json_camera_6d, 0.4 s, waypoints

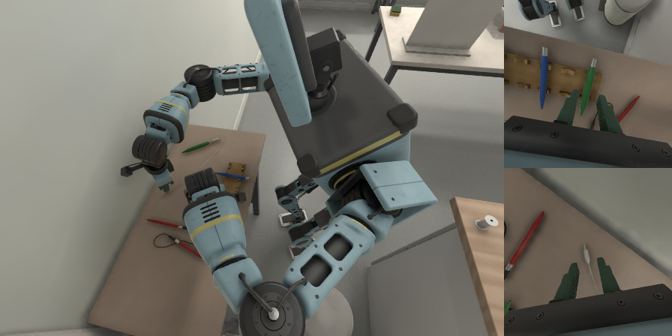R -314 58 798, -15 52 84, -58 -73 35, 32. L -108 153 711, 4 54 84, -22 83 -52, 32. Base. Camera 750, -4 -55 -84
{"right": {"position": [-0.314, 0.058, 0.798], "rotation": [-0.798, 0.436, -0.417, -0.584, -0.733, 0.351], "gripper": 0.032}, "left": {"position": [-0.108, 0.153, 0.711], "rotation": [0.976, 0.159, -0.150, -0.215, 0.826, -0.522], "gripper": 0.032}, "base": [0.000, 0.000, 0.000]}

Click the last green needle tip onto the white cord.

{"right": {"position": [-0.316, 0.083, 0.839], "rotation": [-0.799, 0.412, -0.438, -0.573, -0.741, 0.349], "gripper": 0.032}, "left": {"position": [-0.105, 0.181, 0.754], "rotation": [0.976, 0.159, -0.150, -0.215, 0.826, -0.522], "gripper": 0.032}, "base": [0.000, 0.000, 0.000]}
